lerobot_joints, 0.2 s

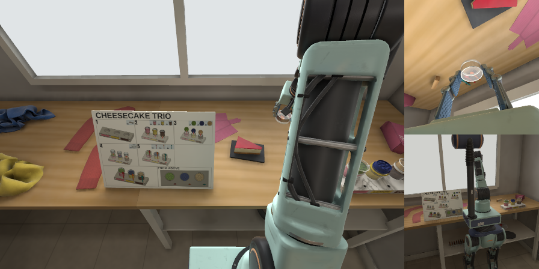R joints 2 29 -23 105 25 26 -18, 584 -209 1017, 38 -15 -91, 38 92 1, 58. Torso joints 400. Base. Camera -1 135 1535, 67 0 -74, 0 -100 0
{"j1.pos": 2.0, "j2.pos": 28.9, "j3.pos": -23.5, "j4.pos": 104.6, "j5.pos": 25.0, "j6.pos": 26.4, "j7.pos": -18.1, "grip.pos": 42, "t1.pos": 399.6, "forward.pos": 0.0, "left.pos": 0.0, "turn_left.pos": 0.0}

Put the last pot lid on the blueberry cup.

{"j1.pos": 6.3, "j2.pos": 27.7, "j3.pos": -24.5, "j4.pos": 106.8, "j5.pos": 25.5, "j6.pos": 25.3, "j7.pos": -19.3, "grip.pos": 41, "t1.pos": 399.6, "forward.pos": 0.0, "left.pos": -0.1, "turn_left.pos": 0.0}
